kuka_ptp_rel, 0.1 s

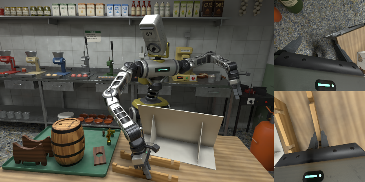R joints 60 43 -68 51 -90 63 -50, 583 -342 827, 23 28 -93, 77 -64 0, 12. L joints 34 105 -37 119 -97 68 52, 371 471 1031, 33 17 -93, 47 -88 0, 110. Torso joints 444. Base. Camera 1129 -654 1403, -87 39 -29, 41 91 2

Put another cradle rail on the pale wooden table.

R: PTP_REL {A1 -0.02, A2 -0.13, A3 0.00, A4 -0.25, A5 0.03, A6 -0.05, A7 -0.15}
R: GRIP(0.0)
